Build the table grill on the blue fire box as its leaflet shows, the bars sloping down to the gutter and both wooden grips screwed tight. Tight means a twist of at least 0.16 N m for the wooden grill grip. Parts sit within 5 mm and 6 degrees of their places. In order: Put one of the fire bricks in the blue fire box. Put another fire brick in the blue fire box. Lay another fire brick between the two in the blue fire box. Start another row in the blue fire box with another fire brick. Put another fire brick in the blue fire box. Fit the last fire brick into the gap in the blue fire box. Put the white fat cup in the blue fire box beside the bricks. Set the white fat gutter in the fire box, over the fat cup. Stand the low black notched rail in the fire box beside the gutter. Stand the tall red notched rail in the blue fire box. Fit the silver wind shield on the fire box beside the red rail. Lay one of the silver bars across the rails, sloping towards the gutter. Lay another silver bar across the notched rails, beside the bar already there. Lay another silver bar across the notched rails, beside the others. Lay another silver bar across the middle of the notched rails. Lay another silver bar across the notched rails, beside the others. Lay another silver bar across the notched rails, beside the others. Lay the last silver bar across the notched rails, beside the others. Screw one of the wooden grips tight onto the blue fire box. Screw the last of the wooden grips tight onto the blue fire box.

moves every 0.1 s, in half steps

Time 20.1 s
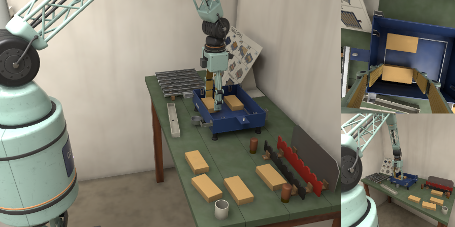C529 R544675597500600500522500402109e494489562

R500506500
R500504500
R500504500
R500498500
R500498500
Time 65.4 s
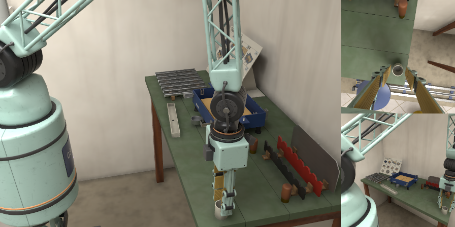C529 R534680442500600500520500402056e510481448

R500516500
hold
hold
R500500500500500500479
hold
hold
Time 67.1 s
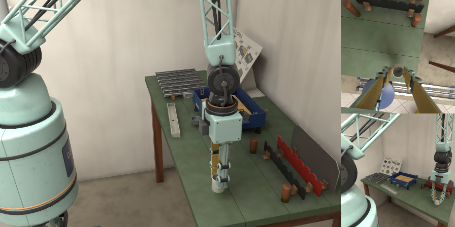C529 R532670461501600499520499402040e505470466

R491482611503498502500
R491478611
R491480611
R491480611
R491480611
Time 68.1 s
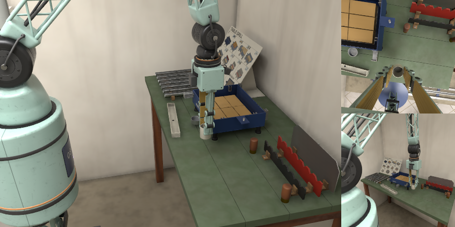C529 R528659521500600498521498402040e493462513

R493480612
R494480610
R493480612
R491480611
R492480613504498500500
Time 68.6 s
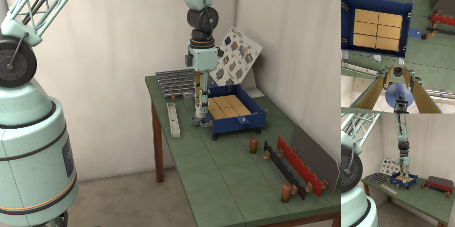C529 R526653551500600498521498402040e484460532

R492480613
R493488607
R496520588
R497556565
R499582538
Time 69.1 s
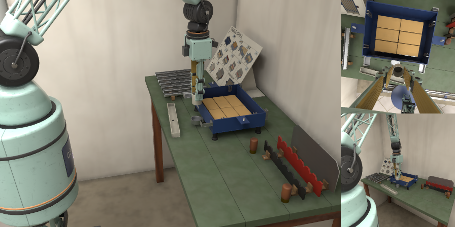C529 R524656576500600498522498402040e481465548

R498584515
R501572503
R500552500
R500528500
hold
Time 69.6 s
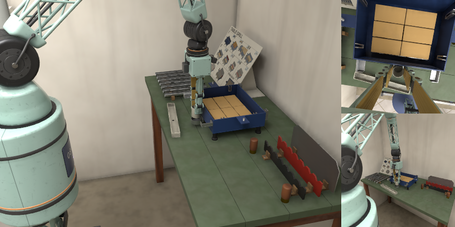C529 R524672578500600500522500402040e489477554

hold
hold
hold
R500504500
R500508500
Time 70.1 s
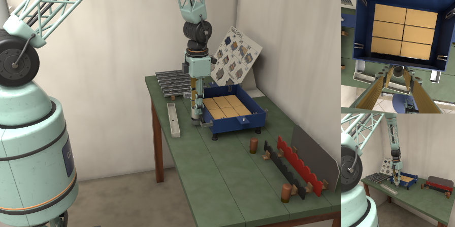C529 R524672578500600500522500402040e489477554

R500510500
R500510500
R500510500
R500512500
R500512500
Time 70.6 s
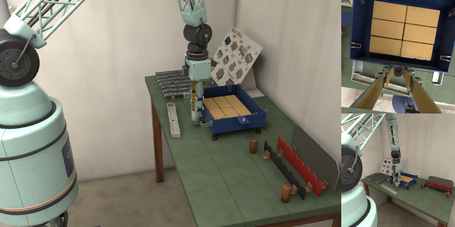C529 R524675578500600500522500402040e491480555

R500512500
R500510500
R500508500
R500506500
R500504500
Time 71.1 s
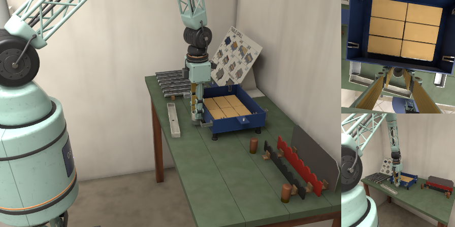C529 R524678578500600500522500402040e492482556

hold
hold
R500502500500500500510
R500502500500500500509
hold
hold
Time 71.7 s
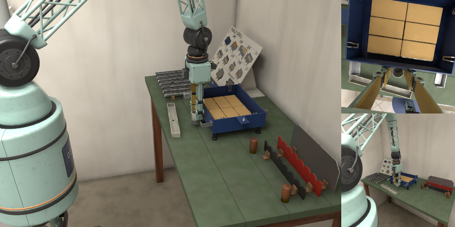C529 R524678578500600500522500402049e492482556

R500490500
R500474500
R498464499
R498464499
R500474500
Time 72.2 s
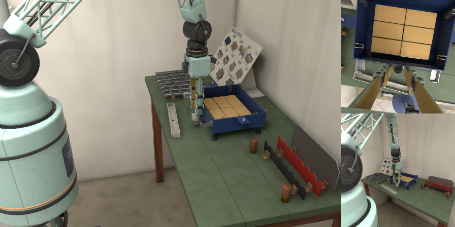C529 R524671578500600500522500402049e489477554

hold
hold
R502502501
hold
R497496501500496500468
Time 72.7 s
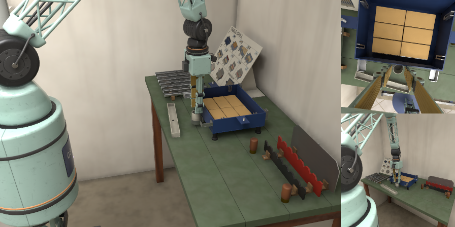C529 R524670578500600500522500403049e488476554

R492490502500490500500
R485486505500482500500
R480488507500472500500
R474494508500466500500
R473498507500466500500
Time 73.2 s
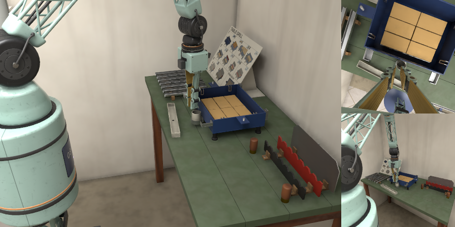C529 R519667580500600500544500410017e484473555

R474502508500466500500
R476502509499464502500
R474502508499464502500
R474504508500466500500
R473504507500466500500
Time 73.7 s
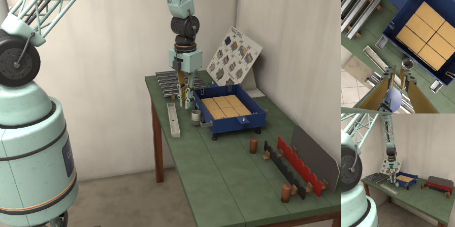C529 R512668582501600500571499430017e481472558

R473504510499466502500
R473504510499466502500
R474504508502466501500
R475504507502466501500
R474504508500464500500
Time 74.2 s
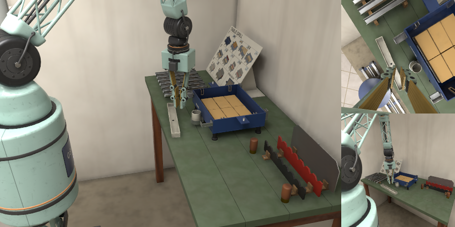C529 R505669584501600500590500457017e478472561

R473506510499464502500
R474506508499466502500
R475508507500466500500
R472510509502466501500
R473516510502466501500
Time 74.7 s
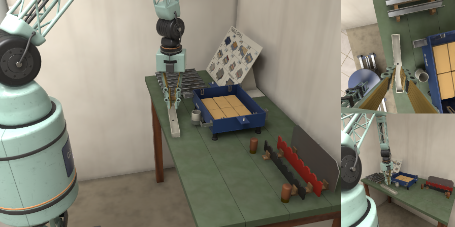C529 R498671586500600500599500486017e475473566

R476524509500466500500
R480530507499472502500
R486534504499484502500
R495530501500492500500
R497514501
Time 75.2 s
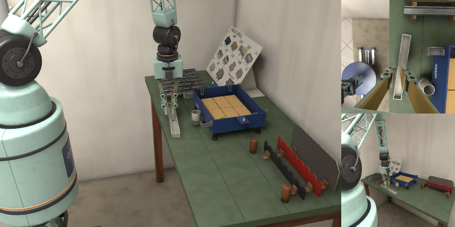C529 R494679588500600499600500508017e476479572

hold
hold
hold
R500514500
R500528500
